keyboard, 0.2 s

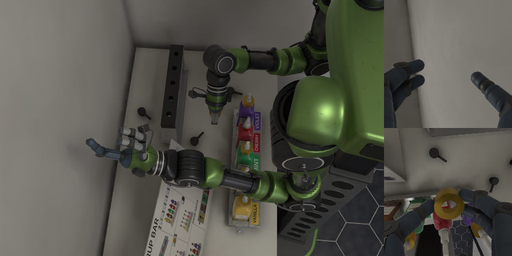R 56 1299 653, 0 99 11, 8 -11 99, 29, tips 0 -24 145, 12 22 146, -12 23 146. L -189 857 363, -47 -88 1, -88 47 3, 63, tips 0 41 146, 12 -40 147, -12 -40 146. Base. Camera 1548, -1 91 41, 100 1 0

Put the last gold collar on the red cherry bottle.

R> d42 r18 s10 k2 q9 j1 x15
